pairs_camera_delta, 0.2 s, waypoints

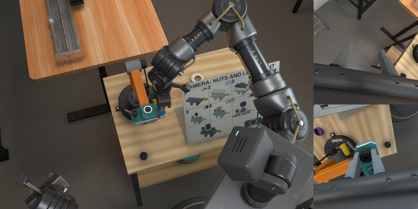R 18 2 1203, 0 48 88, 15 87 -48, 25. L -340 240 953, -47 -1 88, 69 -63 35, 60. Base. Camera 1308, 0 -48 -87

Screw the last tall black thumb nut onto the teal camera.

R: position x=+0 y=+0 z=+1 rotation rx=-0.1 ry=+1.4 rz=+2.5 grip=-25 | L: position x=+0 y=+0 z=+0 | base forward=+0 left=+0 turn_left=+0.0
